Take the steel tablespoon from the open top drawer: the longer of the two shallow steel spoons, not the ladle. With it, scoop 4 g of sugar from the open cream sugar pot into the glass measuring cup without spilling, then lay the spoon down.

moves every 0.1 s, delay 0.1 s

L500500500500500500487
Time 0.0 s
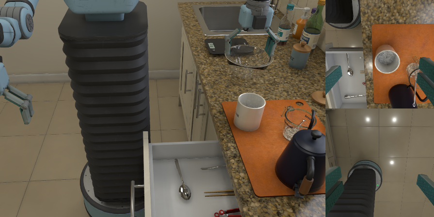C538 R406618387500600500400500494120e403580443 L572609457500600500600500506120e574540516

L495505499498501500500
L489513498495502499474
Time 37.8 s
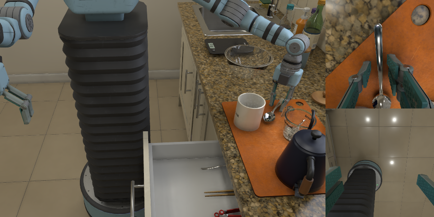C538 R406618386500600500400500494120e403580443 L613665467494600493578500438032e568592503

L500479500500500500518
L499472501
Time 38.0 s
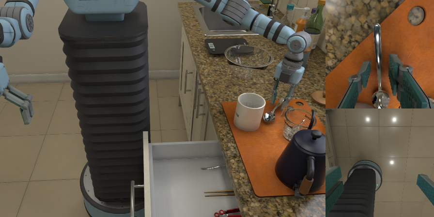C538 R406618386500600500400500494120e403579443 L613661467495600493578500438040e569591507

L498467501500500501535
L499466501
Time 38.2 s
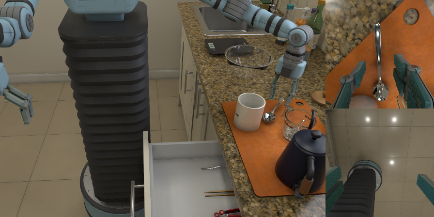C538 R406618387500600500400500494120e403579443 L613654467495600493579500438058e571588510

L499470501500500501532
L499476501
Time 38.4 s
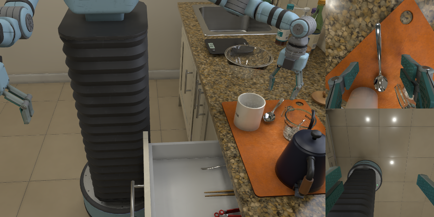C538 R406618387500600500400500494120e403579443 L613647467495600493579500438085e573585513

L499481500
L499489501
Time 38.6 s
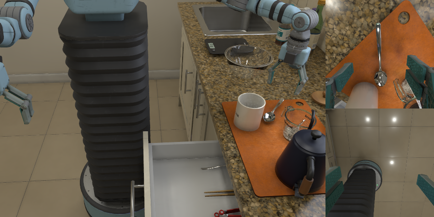C538 R406618387500600500400500494120e403579443 L613643467495600494579500438090e574582514

hold
hold
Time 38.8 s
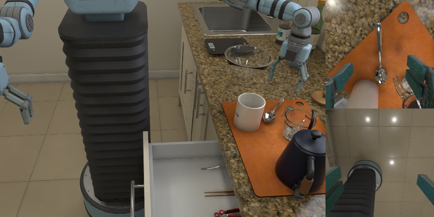C538 R406618387500600500400500494120e403580443 L613642468494600493579500438090e574582514

L500500500
hold
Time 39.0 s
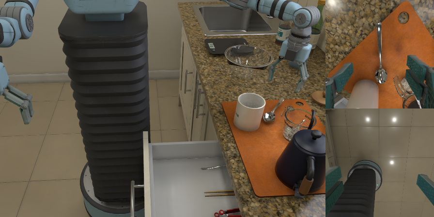C538 R406618387500600500400500494120e403580443 L613642468494600493579501438090e574582514

hold
hold
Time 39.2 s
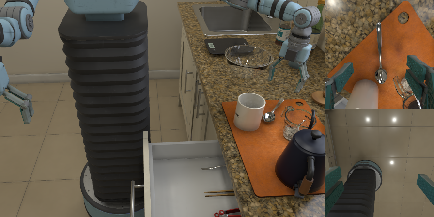C538 R406618387500600500400500494120e403580443 L613642468494600493579501438090e574582514

hold
hold
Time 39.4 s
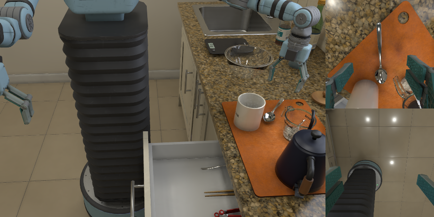C538 R406618387500600500400500494120e403580443 L613642468494600493579501438090e574582514

hold
hold
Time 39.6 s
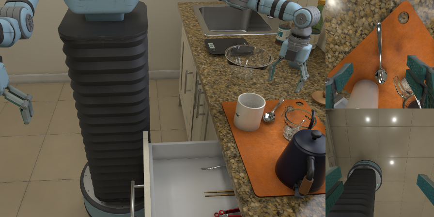C538 R406618387500600500400500494120e403580443 L613642468494600493579501438090e574582514

hold
hold
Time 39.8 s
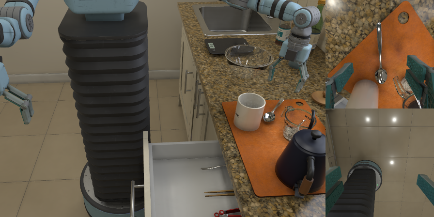C538 R406618387500600500400500494120e403580443 L613642468494600493579501438090e574582514

hold
hold
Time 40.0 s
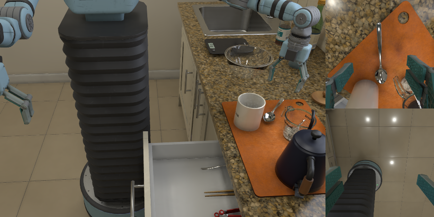C538 R406618387500600500400500494120e403580443 L613642468494600493579501438090e574582514

hold
hold
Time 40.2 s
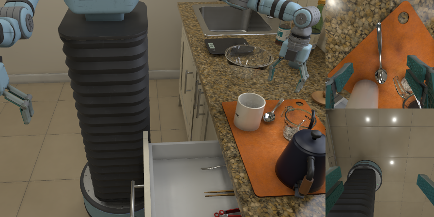C538 R406618387500600500400500494120e403580443 L613642468494600493579501438090e574582514

hold
hold
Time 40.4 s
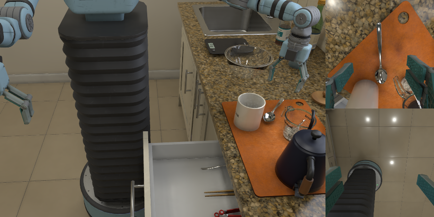C538 R406618387500600500400500494120e403580443 L613642468494600493579501438090e574582514

done
